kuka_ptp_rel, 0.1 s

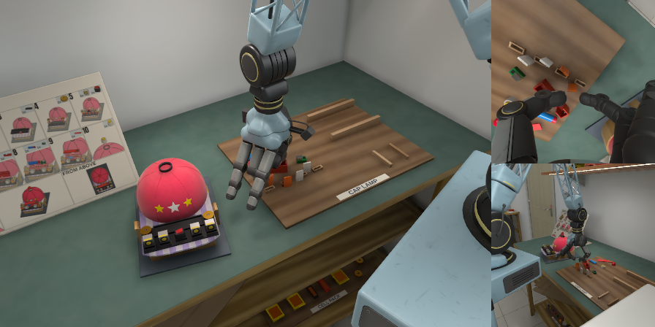R joints -2 31 -5 131 10 18 -112, 540 -21 57, 0 0 -100, -18 98 0, 21, tips 0 -23 158, 30 124 157, 0 21 160, -30 116 164. Torso joints 553. Camera 76 481 656, 56 -52 -64, -71 -70 -6

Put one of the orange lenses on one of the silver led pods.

PTP_REL {A1 0.11, A2 0.57, A3 0.19, A4 -0.06, A5 0.03, A6 -0.50, A7 0.02}
GRIP(20.7)
